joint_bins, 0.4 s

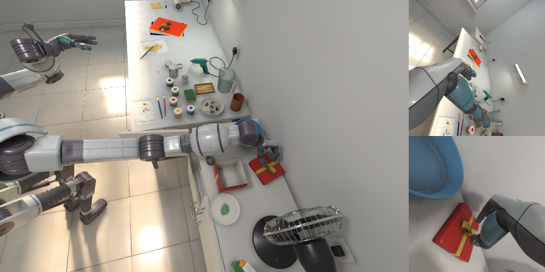R joints 101 41 34 40 -28 -60 -38, 725 -1043 892, -30 -53 -79, 87 -49 0, 22, tips 22 29 153, 22 89 154, 8 54 93. L joints 96 20 -37 142 17 -114 146, 647 -6 1155, 67 -72 -17, -66 -68 32, 119, tips 21 13 152, 30 -130 154, 6 -130 154. Torso joints 278. Camera 173 -908 1776, 47 21 -85, 53 -85 8

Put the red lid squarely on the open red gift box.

123 129 130 126 130 133 130 39 128 131 128 128 126 128 128 128 128 128 128 128 128 128 128 128 255 128 128 128 128 128 128 128 128 128 128
